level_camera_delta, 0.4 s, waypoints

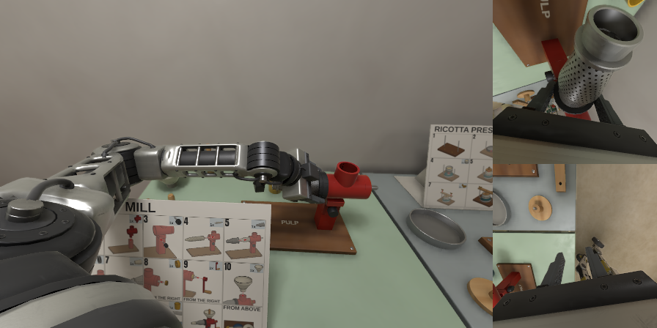R 464 256 64, 0 100 0, 18 0 -98, 41. L 184 330 394, 73 59 35, 5 -55 83, 71. Base. Head 41 34. Camera 499, 0 56 83, 100 0 0

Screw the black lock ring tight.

R500500501 L500502503495500501515 B500500500
